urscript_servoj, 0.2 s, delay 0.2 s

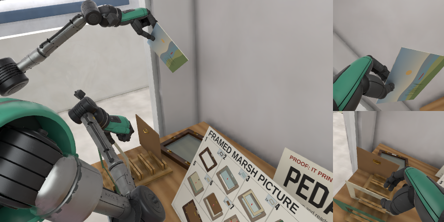R joints 32 16 -51 116 0 -101 88, 452 -7 195, 16 28 -95, 86 -51 0, 25, tips 15 27 124, 24 67 125, 7 66 125, -10 40 66, -22 39 60. L joints 83 13 -53 73 44 -54 22, 663 -62 504, 49 -27 -83, -70 44 -56, 0, tips 15 -39 124, 23 -51 125, 6 -50 125, -10 -43 56, -22 -42 51. Torso joints 385. Base. Camera -153 -583 714, 76 46 -46, 48 -87 -8
servoj([0.5658, 0.2880, -0.8885, 2.0254, 0.0006, -1.7706, 1.5354]) # right
rq_move(189) # right
set_thumb([0.015, 0.027, 0.124]) # right
set_index([0.024, 0.067, 0.125]) # right
set_middle([0.007, 0.066, 0.125]) # right
set_ring([-0.010, 0.040, 0.066]) # right
set_little([-0.022, 0.039, 0.060]) # right
servoj([1.4527, 0.2213, -0.9292, 1.2799, 0.7693, -0.9342, 0.3886]) # left
rq_move(255) # left
set_thumb([0.015, -0.039, 0.124]) # left
set_index([0.023, -0.051, 0.125]) # left
set_middle([0.006, -0.050, 0.125]) # left
set_ring([-0.010, -0.043, 0.056]) # left
set_little([-0.022, -0.042, 0.051]) # left
set_torso([0.385])
set_base([0.000, 0.000, 0.0000])

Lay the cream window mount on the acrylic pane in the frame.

servoj([0.5120, 0.2975, -0.9221, 1.9624, -0.0468, -1.6690, 1.5692]) # right
rq_move(224) # right
set_thumb([0.015, 0.033, 0.124]) # right
set_index([0.024, 0.059, 0.125]) # right
set_middle([0.007, 0.059, 0.125]) # right
set_little([-0.021, 0.039, 0.060]) # right
set_thumb([0.014, -0.053, 0.119]) # left
set_index([0.022, -0.045, 0.123]) # left
set_middle([0.006, -0.042, 0.120]) # left
set_ring([-0.011, -0.042, 0.056]) # left
set_little([-0.021, -0.041, 0.052]) # left
